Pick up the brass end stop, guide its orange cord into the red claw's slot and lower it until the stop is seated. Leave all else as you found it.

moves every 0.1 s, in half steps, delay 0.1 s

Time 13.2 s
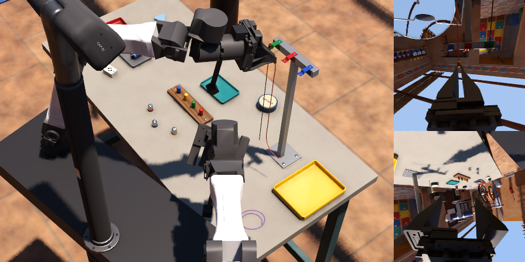C550 R509821499489560579407466513075 L548764532593522529470501596007

hold
L501502501
L507508510
L509514519497502503500
L509516522496502504500
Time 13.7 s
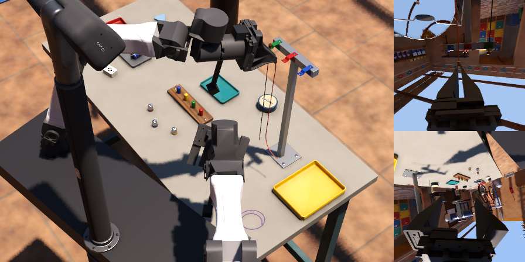C550 R509821499489560579407466513075 L549765533593523529470501596007

L509512519
L511508515
L510504510499500501500
hold
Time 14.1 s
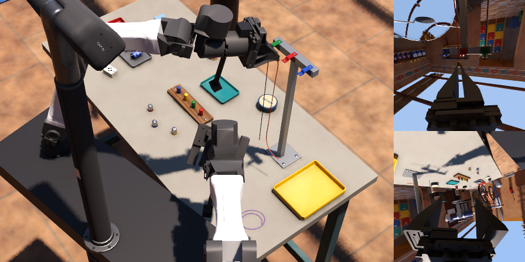C550 R509821499489560579407466513075 L551767536593525528471502596007

L504500502
hold
hold
hold
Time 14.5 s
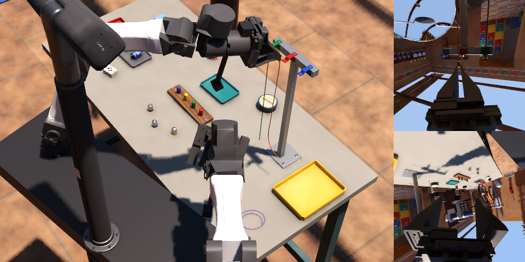C550 R509821499489560579407466513075 L551767536593525528471502596007

hold
L500502500
hold
hold
